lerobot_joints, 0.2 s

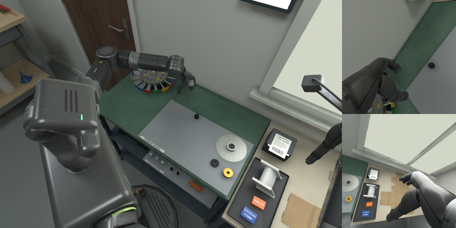R joints 121 45 -71 78 -98 103 -148, 502 -287 541, 0 0 -100, 100 0 0, 96, tips 15 -12 123, 21 106 124, 4 106 125, -13 107 122, -28 104 102. L joints 84 56 -84 99 61 -78 50, 518 311 169, -17 10 -98, -98 -13 16, 64, tips 15 -7 124, 24 -86 126, 6 -86 125, -10 -41 66, -21 -39 59. Torso joints 338. Base. Camera 101 -289 943, 29 52 -80, 87 -50 -1
{"right_j1.pos": 120.6, "right_j2.pos": 44.6, "right_j3.pos": -70.7, "right_j4.pos": 77.9, "right_j5.pos": -98.2, "right_j6.pos": 102.7, "right_j7.pos": -148.5, "right_grip.pos": 100, "right_thumb_x.pos": 14.9, "right_thumb_y.pos": -12.0, "right_thumb_z.pos": 123.1, "right_index_x.pos": 21.1, "right_index_y.pos": 105.6, "right_index_z.pos": 124.2, "right_middle_x.pos": 3.9, "right_middle_y.pos": 106.3, "right_middle_z.pos": 125.3, "right_ring_x.pos": -12.5, "right_ring_y.pos": 106.7, "right_ring_z.pos": 121.6, "right_little_x.pos": -28.2, "right_little_y.pos": 104.4, "right_little_z.pos": 102.2, "left_j1.pos": 83.7, "left_j2.pos": 56.2, "left_j3.pos": -83.9, "left_j4.pos": 99.4, "left_j5.pos": 60.5, "left_j6.pos": -77.8, "left_j7.pos": 50.3, "left_grip.pos": 67, "left_thumb_x.pos": 15.1, "left_thumb_y.pos": -7.5, "left_thumb_z.pos": 124.5, "left_index_x.pos": 23.6, "left_index_y.pos": -86.4, "left_index_z.pos": 125.6, "left_middle_x.pos": 6.3, "left_middle_y.pos": -86.4, "left_middle_z.pos": 125.0, "left_ring_x.pos": -9.6, "left_ring_y.pos": -40.6, "left_ring_z.pos": 66.2, "left_little_x.pos": -21.2, "left_little_y.pos": -38.9, "left_little_z.pos": 59.2, "t1.pos": 338.5, "forward.pos": 0.0, "left.pos": 0.0, "turn_left.pos": 0.0}

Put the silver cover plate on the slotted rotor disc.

{"right_j1.pos": 120.4, "right_j2.pos": 44.8, "right_j3.pos": -70.7, "right_j4.pos": 78.2, "right_j5.pos": -98.2, "right_j6.pos": 102.6, "right_j7.pos": -148.4, "right_grip.pos": 100, "right_thumb_x.pos": 14.9, "right_thumb_y.pos": -12.0, "right_thumb_z.pos": 123.1, "right_index_x.pos": 21.1, "right_index_y.pos": 105.6, "right_index_z.pos": 124.3, "right_middle_x.pos": 3.9, "right_middle_y.pos": 106.3, "right_middle_z.pos": 125.3, "right_ring_x.pos": -12.6, "right_ring_y.pos": 106.7, "right_ring_z.pos": 121.6, "right_little_x.pos": -28.2, "right_little_y.pos": 104.3, "right_little_z.pos": 102.2, "left_j1.pos": 83.1, "left_j2.pos": 48.3, "left_j3.pos": -83.6, "left_j4.pos": 98.8, "left_j5.pos": 57.8, "left_j6.pos": -79.0, "left_j7.pos": 55.4, "left_grip.pos": 67, "left_thumb_x.pos": 15.2, "left_thumb_y.pos": -7.5, "left_thumb_z.pos": 124.5, "left_index_x.pos": 23.7, "left_index_y.pos": -87.3, "left_index_z.pos": 125.5, "left_middle_x.pos": 6.3, "left_middle_y.pos": -86.6, "left_middle_z.pos": 125.1, "left_ring_x.pos": -9.7, "left_ring_y.pos": -40.7, "left_ring_z.pos": 65.5, "left_little_x.pos": -21.1, "left_little_y.pos": -38.9, "left_little_z.pos": 58.5, "t1.pos": 339.7, "forward.pos": 0.0, "left.pos": 0.0, "turn_left.pos": 0.0}
